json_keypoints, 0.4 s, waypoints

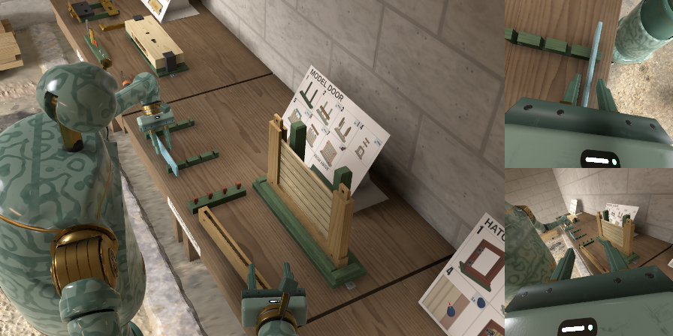R 387 -295 420, 16 97 -16, 99 -17 -1, 54. L 259 584 46, 13 -52 -85, -97 -25 0, 30. Base. Camera 187 -1024 1323, 17 74 -65, 98 -22 0
{"right": {"points": [367.2, -411.6, 439.8, 350.5, -288.6, 420.9, 423.5, -301.1, 420.1]}, "left": {"points": [242.7, 646.1, 147.3, 234.2, 577.9, 45.8, 282.8, 590.5, 45.7]}, "base": [0.0, 0.0, 0.000]}

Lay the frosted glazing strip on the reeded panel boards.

{"right": {"points": [367.2, -411.7, 439.7, 350.4, -288.7, 420.8, 423.4, -301.2, 420.0]}, "left": {"points": [241.8, 645.2, 135.8, 248.6, 581.7, 33.8, 268.0, 586.9, 33.8]}}
